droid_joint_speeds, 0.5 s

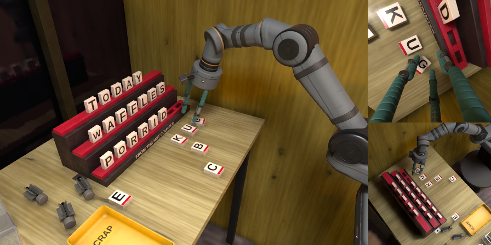R joints 16 -5 38 68 -14 70 42, 720 -122 45, 27 2 -96, 93 27 26, 50. Torso joints 576. Base. Camera 323 637 571, 41 -72 -55, -87 -50 0

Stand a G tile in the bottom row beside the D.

[-0.02, 0.02, 0.28, -0.55, -0.22, 0.57, -0.22, 0.61, 0.000, 0.000, 0.000, 0.000]
